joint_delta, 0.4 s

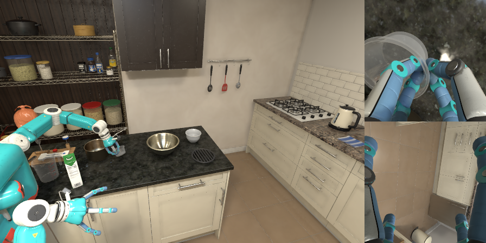R joints 47 30 -21 133 39 -101 91, 462 -119 293, 69 38 -61, 70 -55 45, 126, tips 0 -73 123, 72 0 123, 0 72 123, -72 0 123. L joints 33 91 -43 105 -94 57 -46, 455 483 122, 35 -9 -93, 29 -94 20, 2, tips 0 7 123, 7 0 123, 0 -8 123, -7 0 123. Torso joints 550. Base. Camera 624 -642 886, 22 87 -44, 97 -24 1

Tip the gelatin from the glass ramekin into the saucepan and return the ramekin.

L562414454525431598357498t497471476i469504474m494533470r538503457 B500500500
